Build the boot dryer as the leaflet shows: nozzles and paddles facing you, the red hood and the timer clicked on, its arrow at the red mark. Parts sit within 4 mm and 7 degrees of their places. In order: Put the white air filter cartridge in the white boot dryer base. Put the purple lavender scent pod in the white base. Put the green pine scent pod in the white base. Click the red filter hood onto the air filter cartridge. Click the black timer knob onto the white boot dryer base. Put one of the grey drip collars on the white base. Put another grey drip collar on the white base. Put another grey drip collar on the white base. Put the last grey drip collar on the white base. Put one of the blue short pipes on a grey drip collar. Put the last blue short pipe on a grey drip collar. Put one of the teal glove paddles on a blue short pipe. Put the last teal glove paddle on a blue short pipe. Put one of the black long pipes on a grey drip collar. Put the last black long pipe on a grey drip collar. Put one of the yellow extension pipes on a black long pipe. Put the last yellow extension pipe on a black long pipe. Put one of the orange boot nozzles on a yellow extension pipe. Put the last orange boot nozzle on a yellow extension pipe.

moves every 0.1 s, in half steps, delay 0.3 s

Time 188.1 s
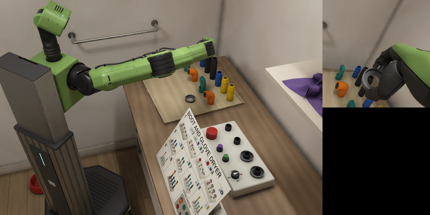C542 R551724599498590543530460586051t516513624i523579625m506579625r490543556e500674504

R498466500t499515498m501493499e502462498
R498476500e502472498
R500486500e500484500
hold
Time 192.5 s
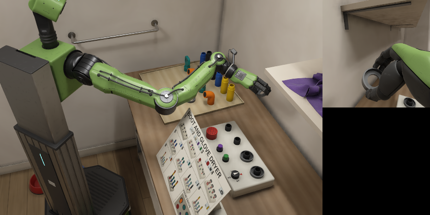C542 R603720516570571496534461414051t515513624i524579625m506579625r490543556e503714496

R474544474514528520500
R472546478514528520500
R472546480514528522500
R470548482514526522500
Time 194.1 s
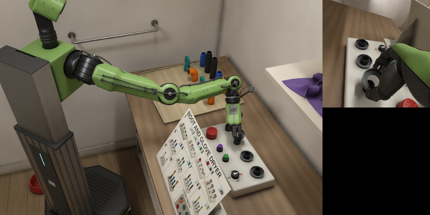C542 R583768502521598494479498402051t515513624i524579625m506579625r490543556e505722517

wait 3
R498498500
hold
R500498500
R500498500
hold
hold
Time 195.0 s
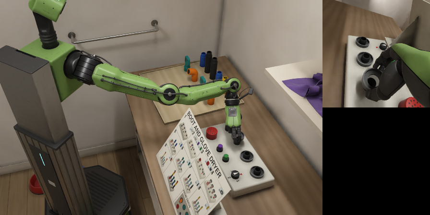C542 R583770502521598494479498402051t515513624i524579625m506579625r490543556e505723517

R500506500500502498500
R500512500500504496500
R500512500
R500512500
R500512500
R500514500
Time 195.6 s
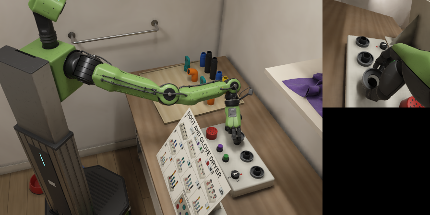C542 R583771502523597493477499403051t515513624i524579625m506579625r490543556e505724518

R500518500498498500500
R500522502498496500500
R500524502
R498522500500498500500
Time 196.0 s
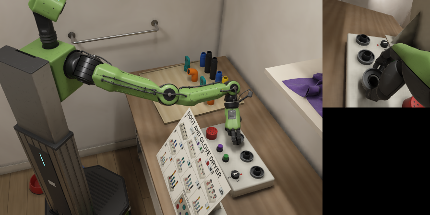C542 R583774502523597493477499403051t515513624i524579625m506579625r490543556e504724518

R500512500
hold
hold
Rt500512499i499494500m501495499
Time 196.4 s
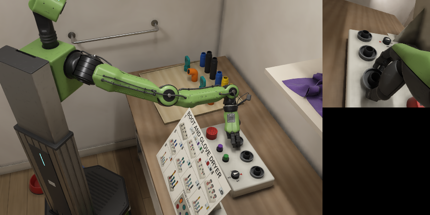C542 R583779502523597493479498402051t515513624i524579625m506579625r490543556e504726519

Rt500504500i500498500m500498500
R500500500t500499500i500501500m500501500
Rt500498500i500502500m499502500
Rt500497500i500503500m500503500
Rt500496500i500504500m500504500
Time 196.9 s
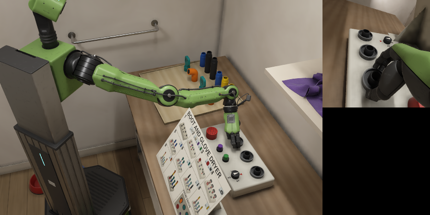C542 R583780502523597493480498402052t515512624i523580626m506580625r490543556e504726519

Rt500494500i500507500m500507500r500498504
Rt500496500r500497506
Rr500498508
hold
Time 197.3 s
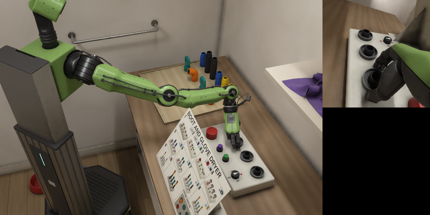C542 R583780502523597494480498402061t515508624i524584626m506584625r490543556e504726519

R500494500r500500504
R500470500500502500500
R498446502500504502500t500498500i500503500m501503500
R498440510498494506500
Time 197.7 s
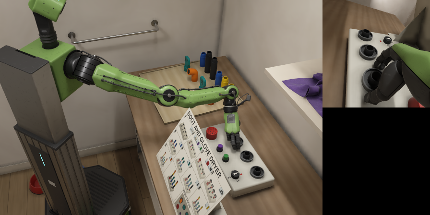C542 R583780502523597494480498402069t515505624i524588626m506588625r490540564e504726519

R498448522498482510500t500498500m500502500
R498456536498474512500
R498462546498468514500
R496468552498464512500
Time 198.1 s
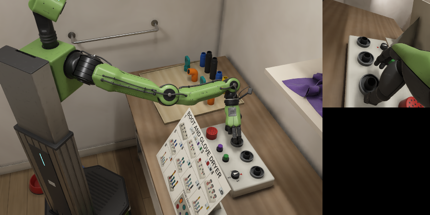C542 R583769504521598493483497402073t515503624i524591626m507591625r490540566e505724517

R496472556498464510500
R494476560500464510500
R492478562500464510500
R492478564500464508500
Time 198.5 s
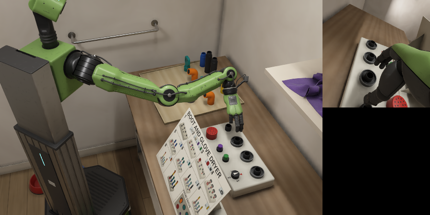C542 R582761514513599495507494400073t515503624i524591626m506591625r490540566e504725517

R488480566500464506500
R486484566498464506500
R484486566498464506500
R482486566498464506500
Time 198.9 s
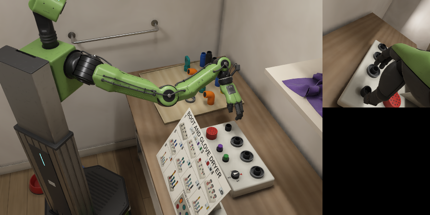C542 R580756528507600497535495406073t515502624i524591626m506591625r490540566e504727519

R480488568500464504500
R478490566498464504500
R476492566498464504500
R474494566498464504500
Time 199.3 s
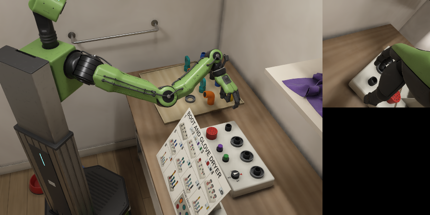C542 R576753542503600497559495420073t515502624i524591626m506591625r490540566e502730522

R472496564498464504500
R468498564496464502500
R466502564496464502500
R464504560496464502500
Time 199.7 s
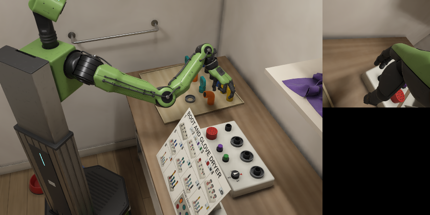C542 R570752556502600496579496439073t515502624i524591626m506591625r490540566e501734526

R462506560496464502500
R460512558496464502500
R458516556496464502500
R456520554494464502500
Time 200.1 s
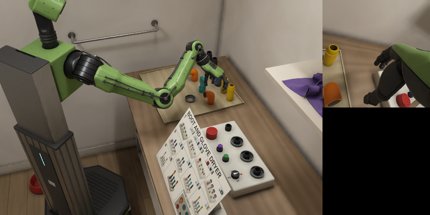C542 R563752569502600493593496463073t515502624i524591626m506591625r490540566e498739530

R456526552494464502500
R454534550494464502500
R452540548494464502500
R450554542492464504500
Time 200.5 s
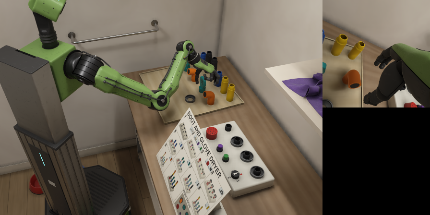C542 R553756581503599489599496491073t515502624i524591626m506591625r490540566e493745533

R450564536492466504500
R458570528494470504500
R468572520494476504500
R480562512496484504500
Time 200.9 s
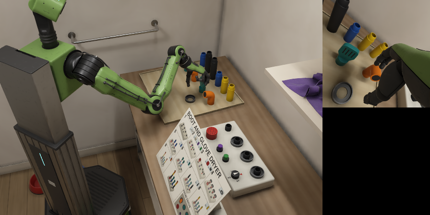C542 R543767590505599485598498519073t515502624i524591626m506591625r490540566e486753535

R490546506500492502500
R496524502
hold
R500500500500500500500
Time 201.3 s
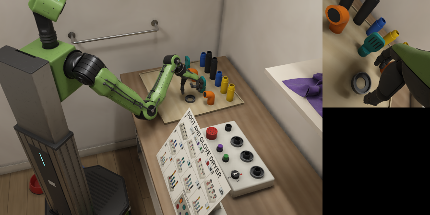C542 R537781593505598482594502534073t515502624i524591626m506591625r490540566e479760534

R500500500
R500502500
R500512500500498500500
R500526500500496500500t500504500i500497500m500496500
R500532500500496500500t500505500i500496500m500495500
R500530502500496500500t500505500i500496500m500495500
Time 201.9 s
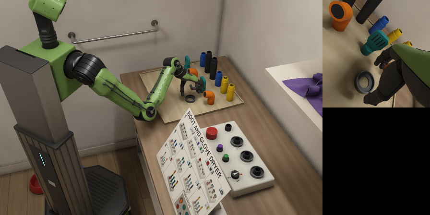C542 R537783593505598482594502534073t515502624i524591626m506591625r490540566e478761533

R500524502500496500500t500505500i500496500m500495500
R500520500t500504500i500496500m500495500
Rt500504500i500496500m500495500
R500502500t500504500i500496500m500495500
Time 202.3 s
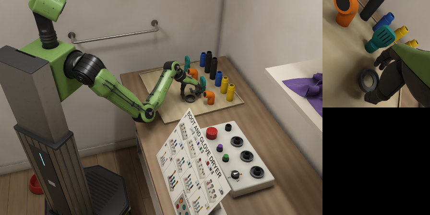C542 R537789593505598482593502537065t515507624i524587626m506586625r490540566e476763531

Rt500504500i500495500m500495500
Rt500499500i500495500m501500500
R500494500i500495500m500501500
R500474500500502500500t500504500i500499500m500498500
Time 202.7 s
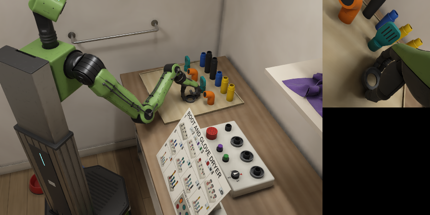C542 R537792593505598482592502538055t515511624i523583626m506581625r490540566e475763531

R502452500500506500500t500511499i500498499m500495499r500501498
R504442502502510500500t501517498i500496499m500493498r500500497
R504444502502512500500i499494499m500493498r500500497
R502466500502508500500t501515498i499492499m500491498r500500497
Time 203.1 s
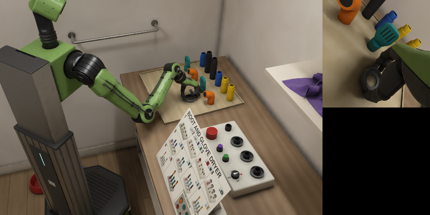C542 R537789593505598482593502537055t515510624i524579626m506580625r490540566e476763531

Rr500500497
R500500498r500500497
Rr500500497
hold
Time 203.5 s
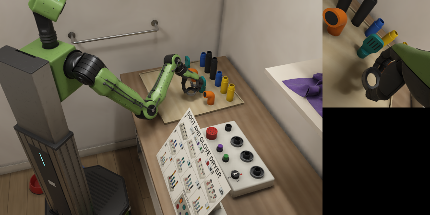C542 R538779594504599484595501531051t516513624i524580625m506580625r490540562e479760534

Rr500501498
hold
hold
Rr500501499
hold
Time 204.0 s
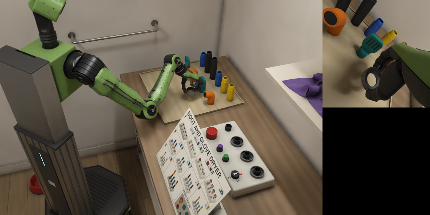C542 R538779594504599483595501531051t516513624i524579625m506579625r490541557e479760534

hold
R514476500502504498500r499501499
R528450498504508494500
R542428492506512490500
R550416484506514488500
R554410474506518488500
R554412466506524490500
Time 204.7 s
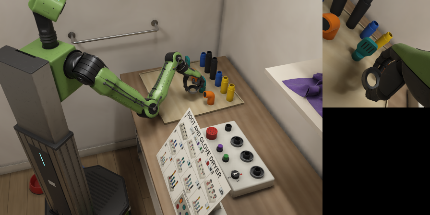C542 R541773593506599485596499528051t516513624i524579625m506579625r489543556e482757535

R556418454506528494500
R556426446506532496500
R552442436504534500500
R548460430502536502500
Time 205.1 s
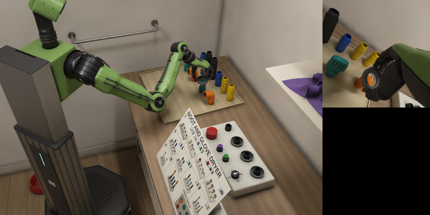C542 R552755589512599489598490514051t516513624i524579625m506579625r489543556e491748536

R542480428502536506500
R536498428500536508500
R532512430500536508500
R528524430498536510500
